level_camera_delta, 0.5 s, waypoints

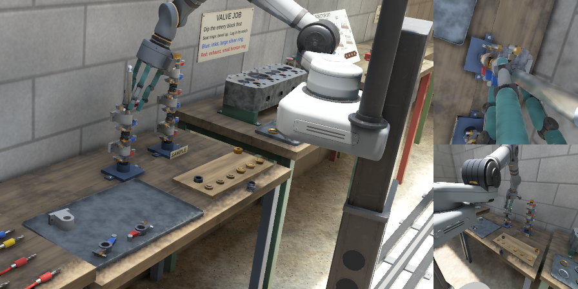R -191 580 1707, -32 93 -17, -81 -36 -45, 38. Base. Camera 812, 4 37 93, 99 -12 0

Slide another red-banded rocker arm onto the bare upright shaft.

R500516501500500501497 B500500500
